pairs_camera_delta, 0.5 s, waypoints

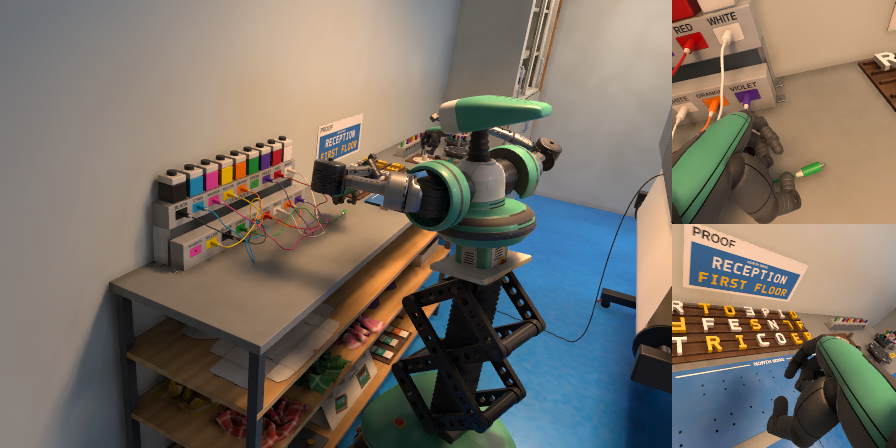R 355 -288 2140, -33 83 45, -30 -55 78, 13, tips 17 27 106, 17 66 108, 7 44 74, -10 40 66, -21 39 60. L 29 -78 2000, 2 69 72, 96 18 -20, 13, tips 17 -27 106, 17 -67 108, 6 -43 74, -10 -40 66, -22 -39 60. Base. Camera 756, 9 -92 -39

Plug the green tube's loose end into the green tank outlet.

R: position x=+0 y=+0 z=-1 grip=+1 thumb thumb_x=+0 thumb_y=+0 thumb_z=+0 index index_x=+0 index_y=+0 index_z=+0 middle middle_x=+0 middle_y=+0 middle_z=+0 ring ring_x=+0 ring_y=+0 ring_z=+0 little little_x=-1 little_y=+1 little_z=-1 | L: position x=-1 y=+14 z=+8 rotation rx=+0.3 ry=-0.1 rz=-0.1 grip=+1 thumb thumb_x=-1 thumb_y=+0 thumb_z=+0 index index_x=+0 index_y=+0 index_z=+0 middle middle_x=+0 middle_y=+0 middle_z=+0 ring ring_x=+0 ring_y=+1 ring_z=-1 little little_x=+0 little_y=+0 little_z=+0 | base forward=+0 left=+0 turn_left=+0.0
